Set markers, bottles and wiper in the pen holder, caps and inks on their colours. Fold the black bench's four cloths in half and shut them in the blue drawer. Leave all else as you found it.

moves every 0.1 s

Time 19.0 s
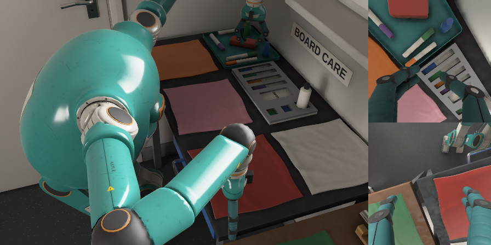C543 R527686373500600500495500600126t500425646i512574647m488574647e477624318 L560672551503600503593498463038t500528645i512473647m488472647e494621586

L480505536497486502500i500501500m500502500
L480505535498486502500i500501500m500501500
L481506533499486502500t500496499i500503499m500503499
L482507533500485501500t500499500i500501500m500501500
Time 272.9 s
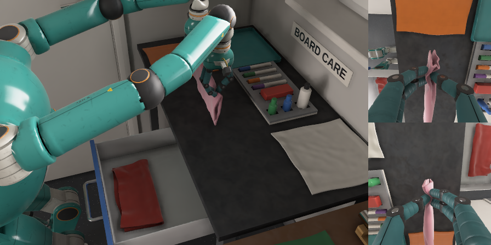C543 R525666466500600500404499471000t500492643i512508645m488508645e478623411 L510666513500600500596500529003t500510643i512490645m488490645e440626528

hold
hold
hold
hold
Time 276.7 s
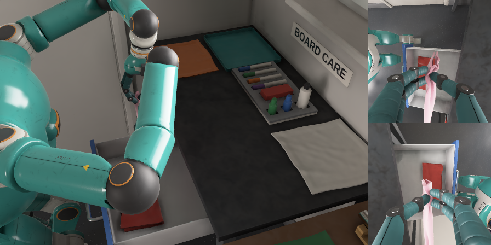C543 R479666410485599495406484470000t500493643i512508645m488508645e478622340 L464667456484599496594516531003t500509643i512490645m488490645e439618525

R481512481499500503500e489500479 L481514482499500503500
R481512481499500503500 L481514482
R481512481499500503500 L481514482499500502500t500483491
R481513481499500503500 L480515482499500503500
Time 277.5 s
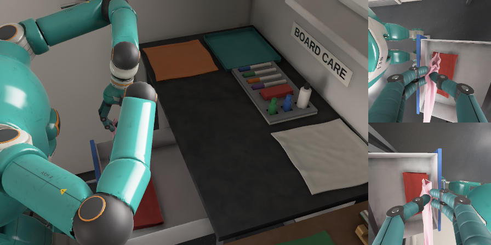C543 R464678394477597492408476470000t500493643i512508645m488508645e469624325 L449680441477597493592524530003t500509643i512490645m488490645e445625518

R492514493 L493516494499500501500
R495514495499500501500 L495515496
R496515497499500501500 L496516497500500501500
R496515498500500501500 L496517498500500501500
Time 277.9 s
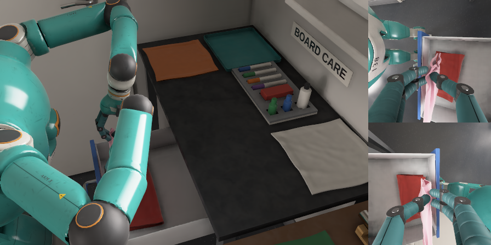C543 R461684392476597492408474470000t500493643i512508645m488508645e467626323 L446687438476597493592525530003t500509643i512490645m488490646e446629516

R497515498500500501500 L497517498
R498514498500500501500 L497516498499500501500i500516493
R497513498500500501500 L497514499
R498509499e500501501 L498511499500500501500
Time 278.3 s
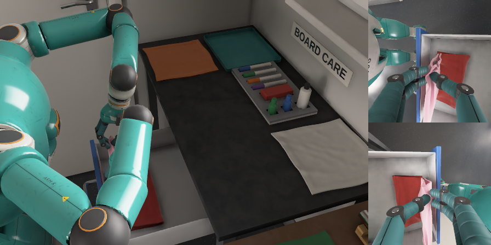C543 R460691391474596491409473470000t500493643i512508645m488508645e467629322 L444694438474596492592527529003t500509643i512490646m488490646e446634516

R499506499e500500501 L499507499
R499503499e499498500 L500503500
Re499499499
hold
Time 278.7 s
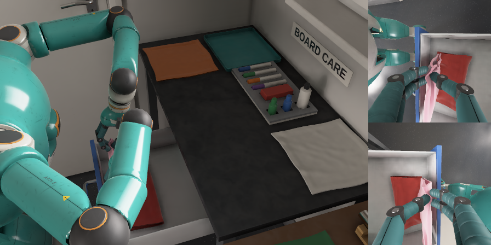C543 R459693391474596491409473470000t500493643i512508645m488508645e467628322 L444696437474596492592527529003t500509643i512490646m488490646e447635516

hold
hold
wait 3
R502503501500500501500 L502504501
R505507501 L504508502500499501500
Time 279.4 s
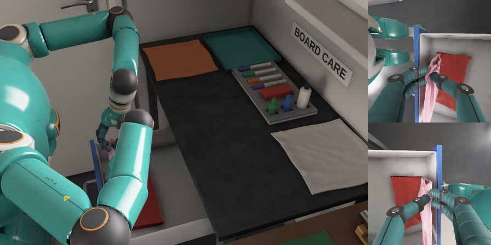C543 R460693391473596491409472470000t500493643i512508645m488508645e468629322 L445697438474596492591528530003t500509643i512490646m488490646e447635516

R507510502499500502500 L507510502499500502500
R509510503499500502500 L509510503499500502500
R511510504499500502500 L510510504499500502500e500504500
R512509504499500502500 L511509504499500502500
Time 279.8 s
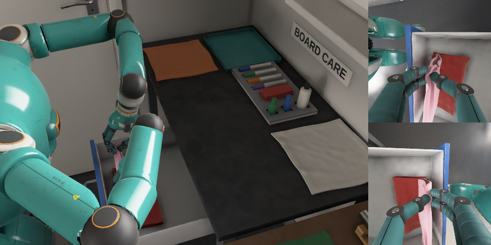C543 R464698392470595490410469471000t500493643i512508645m488508646e470632325 L449702439471595491591531529003t500509643i512490646m488490646e446638516

R513508504500500502500 L511507503499500502500
R513508504500500502500 L511507503500500503500
R512508503499500502500 L511508503500500502500
R512509503499500502500 L511508503499500502500
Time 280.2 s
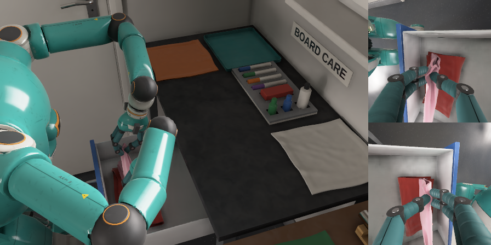C543 R469702394467594489411465471000t500493643i512508645m488508646e473635328 L454705440467594490589534529003t500509643i512490646m488490646e447641516

R512509504 L510508504
R511509504500500501500 L510508503500500501500
R511509504500500501500i500485493 L510508503500500501500t500483491
R511510504500500501500 L510508503
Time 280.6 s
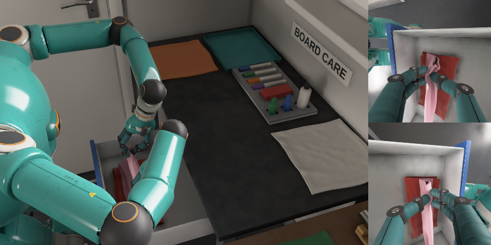C543 R474706396465593489412463471000t500493643i512508645m488508646e475638331 L458709442465593489589536529003t500509643i512490646m488490646e447644515

R511510504 L510509503
R511510503 L510509503
R511511503e504503507 L509509503
R510511503500500499500 L508509502
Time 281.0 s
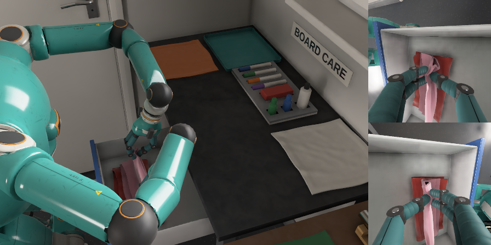C543 R479710397465593488412463471000t500493643i512508645m488508646e477641334 L462713443465593489589536529003t500509643i512490646m488490646e447646515

R510510503500500498500 L508509502500499499500
R509511503501501498500 L508510503500499498500
R509512503501500498500 L508510503501500498500
R509512503501500497500 L507510502501500497500
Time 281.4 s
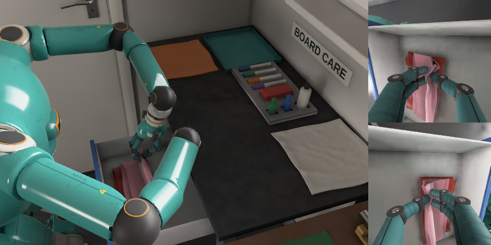C543 R484716398468594489411466471000t500493643i512508645m488508646e478643336 L466717445468594490589534529003t500509643i512490646m488490646e447648514

R508512503501500496500 L507510502501500496500
R508512502501500496500 L507510502501500496500
R507511502501500496500 L506509501501500496500
R506510502501500497500 L504508501501500497500
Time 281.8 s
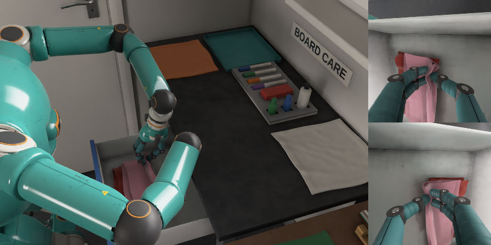C543 R487721399473596490409471471000t500493643i512508645m488508646e478645337 L469721445473596491591528530003t500509643i512490646m488490646e447649513

R504508502501500497500 L503506501501500498500
R503505502501500498500 L503505501501500498500
R502502501501500499500
hold
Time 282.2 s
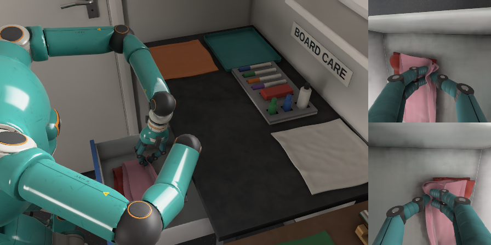C543 R488723400475597492408474470000t500493643i512508645m488508646e479647337 L470723446475597493592526530003t500509643i512490646m488490646e447650513

hold
hold
R500501500500500498500t500513494i500489495m500488495 L501501501500500498500t500484492i500515494
R500503500501500497500t500511495i500490496m500489495 L502503501501500496500i500514494m500514494
R501503500502500497500t500507497i500493497m500492497 L503503501501500496500t500489495i500510496m500510496
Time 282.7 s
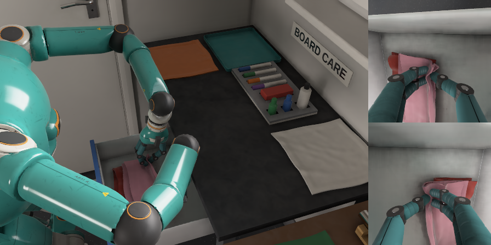C543 R488723400478597492408476470000t500493643i512508645m488509646e478647337 L470724446478597493593523530003t500510643i512490646m488490646e447649513

R502502500501500496500t500498501i500501500m500501500 L503502501501500496500t500499500i500501499m500501499
R501502501501500496500t500492502i500506501m500506501 L504502501501500496500t500506502i500496501m500495501
R501501501501500496500t500491502i500507501m500507501 L504502501501500496500t500508502i500493501m500493501
R502500500501501496500t500489502i500509501m500508501 L504501501501500497500t500509502i500492501m500492501
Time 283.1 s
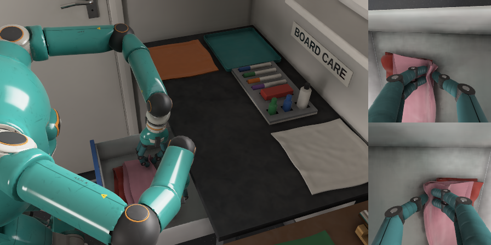C543 R489724400483598494406482469009t500487645i512512646m488513646e478646335 L472725446484599495594517530011t500515645i512487646m488486646e447649514

R502500500501501496500t500495501i500505500m500505500 L504500501501500497500i500494500
R502500501502500497500t500495500i500505500m500505500 L505500501502500496500t500504500i500496500m500496500
R502500501502500497500t500497500i500504500 L505500502502500496500i500497500m500497500
R501500500501500496500t500496500i500504500m500504500 L504500502501500496500t500502500i500497500m500497500
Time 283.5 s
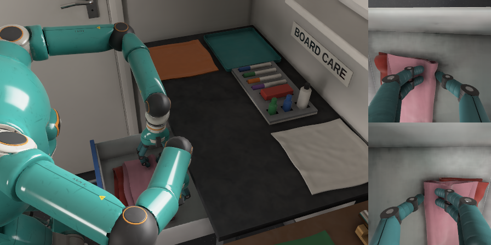C543 R490724401489599497405488470022t500480645i512519647m488519647e477646334 L474724447489599497595511531024t500521646i512481647m488480647e447648513

R501500501501500496500t500496500i500504500m500504500 L504500502501500496500t500503500i500497500m500497500
R502500501501500497500t500496500i500504500m500504500 L504500501501500497500t500504500i500497500m500497500
R502500500501500497500 L504500501501500497500
R501500500 L503500501i500498500
